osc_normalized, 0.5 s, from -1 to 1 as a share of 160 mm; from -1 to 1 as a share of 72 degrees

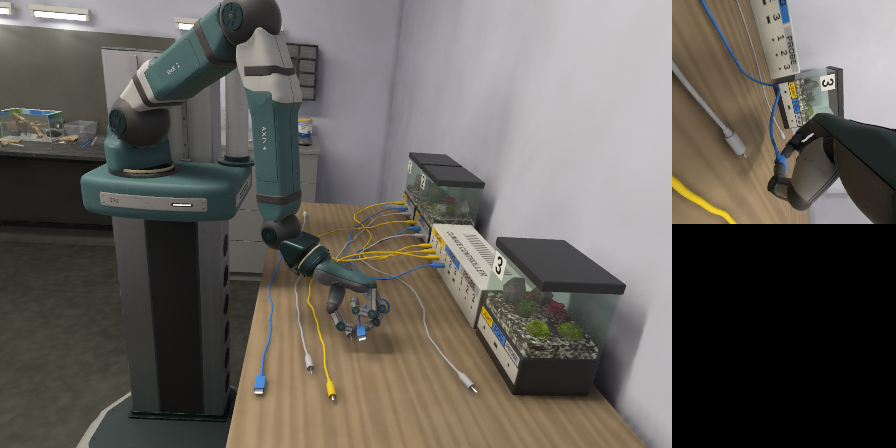R 333 463 42, 57 22 -79, -5 97 24, 4, tips 18 33 107, 18 59 109, 7 44 62. Base. Camera 986 368 491, -93 5 -35, 2 100 8

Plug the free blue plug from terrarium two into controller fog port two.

[0.005, -0.029, 0.030, 0.000, 0.000, 0.000, 1.00, 0.000, 0.000, 0.000, 0.000, 0.000, 0.000, 0.000, 0.000, 0.000, 0.000, 0.000, 0.000]
